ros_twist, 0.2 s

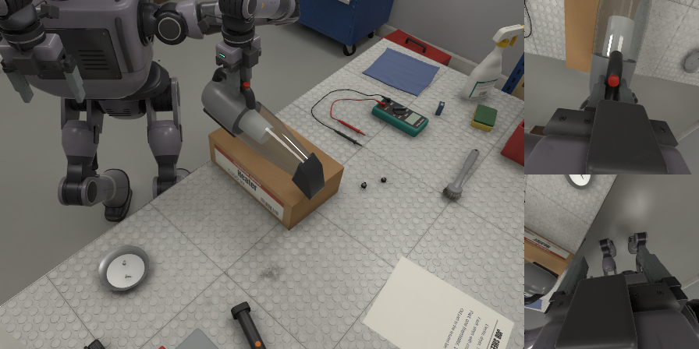R 399 59 386, 0 0 -100, 0 -100 0, 94. L 289 434 322, -1 0 -100, 72 -70 -1, 25. Camera 1057 450 906, -65 4 -76, 3 100 2

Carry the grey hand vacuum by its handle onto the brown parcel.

right_twist: {linear: {x: 0.000, y: 0.000, z: 0.000}, angular: {x: 0.00, y: 0.00, z: 0.00}}
right_gripper: {position: 0.094}
left_twist: {linear: {x: -0.074, y: 0.005, z: -0.004}, angular: {x: 0.00, y: 0.01, z: -0.04}}
left_gripper: {position: 0.000}
